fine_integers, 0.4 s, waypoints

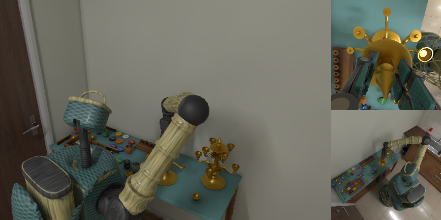R 571 -23 283, 0 0 -100, -100 -6 0, 37. Camera -463 -869 1174, 68 57 -46, 66 -75 4
57140,-2265,28338,-22844,21540,-24,3739

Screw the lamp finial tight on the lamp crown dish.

57135,-2130,28199,-27279,15644,-8,3741
